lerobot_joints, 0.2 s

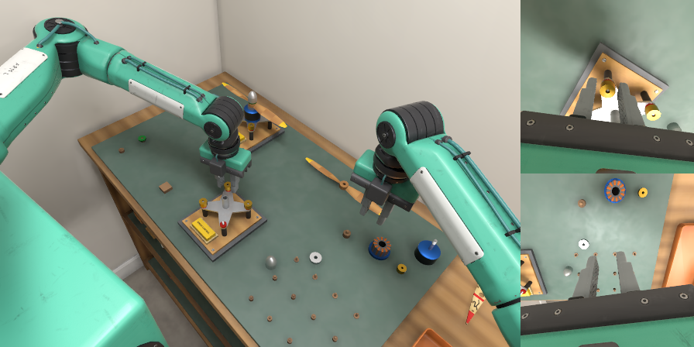R joints 83 48 -74 107 89 -102 59, 563 -238 215, -1 0 -100, -2 -100 0, 25. L joints 91 33 -103 109 86 -78 -92, 524 102 87, 0 0 -100, 19 -98 0, 29. Torso joints 679. Base. Camera 109 -305 769, 54 40 -74, 61 -79 1
{"right_j1.pos": 83.3, "right_j2.pos": 48.0, "right_j3.pos": -74.2, "right_j4.pos": 106.8, "right_j5.pos": 88.8, "right_j6.pos": -101.9, "right_j7.pos": 59.5, "right_grip.pos": 22, "left_j1.pos": 90.5, "left_j2.pos": 32.7, "left_j3.pos": -103.2, "left_j4.pos": 109.0, "left_j5.pos": 86.1, "left_j6.pos": -77.5, "left_j7.pos": -92.2, "left_grip.pos": 26, "t1.pos": 679.3, "forward.pos": 0.0, "left.pos": 0.0, "turn_left.pos": 0.0}

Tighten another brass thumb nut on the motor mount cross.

{"right_j1.pos": 83.5, "right_j2.pos": 47.9, "right_j3.pos": -74.1, "right_j4.pos": 106.8, "right_j5.pos": 89.0, "right_j6.pos": -102.1, "right_j7.pos": 59.5, "right_grip.pos": 22, "left_j1.pos": 90.6, "left_j2.pos": 32.6, "left_j3.pos": -103.0, "left_j4.pos": 108.9, "left_j5.pos": 86.1, "left_j6.pos": -78.0, "left_j7.pos": -63.1, "left_grip.pos": 26, "t1.pos": 677.5, "forward.pos": 0.0, "left.pos": -0.1, "turn_left.pos": 0.0}
